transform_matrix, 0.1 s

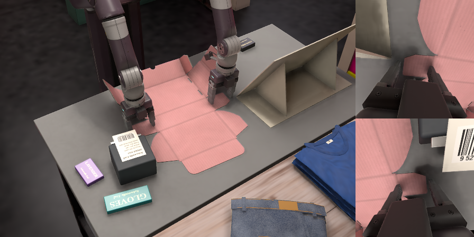R 538 -153 15, 1 7 -100, 2 -100 -7, 73. L 534 169 15, 0 -7 -100, 2 -100 7, 73. Base. Camera 1474 -464 1029, -64 31 -71, 45 90 -1
right matrix: 1.000 0.018 0.005 0.538 0.017 -0.997 0.071 -0.153 0.007 -0.071 -0.997 0.015; gripper: 0.073
left matrix: 1.000 0.020 -0.001 0.534 0.020 -0.997 -0.073 0.169 -0.003 0.073 -0.997 0.015; gripper: 0.073
base: 0.000 0.000 0.000

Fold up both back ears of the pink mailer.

right matrix: 1.000 0.017 0.003 0.538 0.017 -0.997 0.076 -0.145 0.004 -0.076 -0.997 0.014; gripper: 0.072
left matrix: 1.000 0.018 -0.006 0.533 0.017 -0.997 -0.082 0.161 -0.007 0.082 -0.997 0.012; gripper: 0.072
